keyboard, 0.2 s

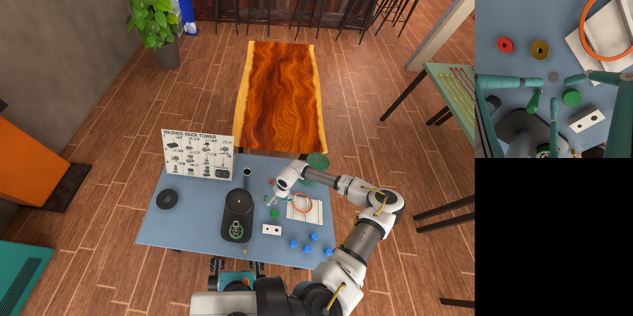R 219 1082 387, 0 100 1, 20 1 -98, 42, tips 0 -27 167, 24 14 168, -24 14 168. Base. Camera 1115, 0 85 53, 100 0 0

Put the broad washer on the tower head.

> f17 x1 index -1 0 0
